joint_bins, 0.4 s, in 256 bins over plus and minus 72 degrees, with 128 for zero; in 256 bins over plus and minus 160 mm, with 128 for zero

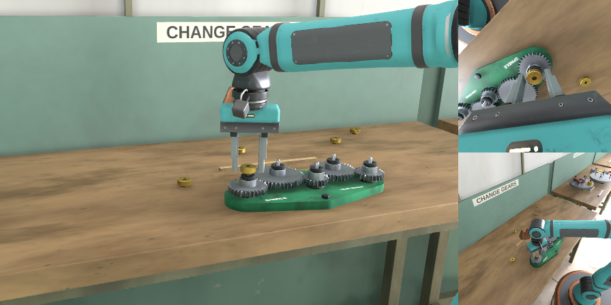R joints -20 -17 116 0 82 51, 455 140 79, 0 0 -100, 51 86 -1, 40. Base. Camera -344 660 408, 82 -49 -30, -51 -86 2

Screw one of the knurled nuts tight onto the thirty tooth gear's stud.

128 128 128 128 128 46 92 128 128 128
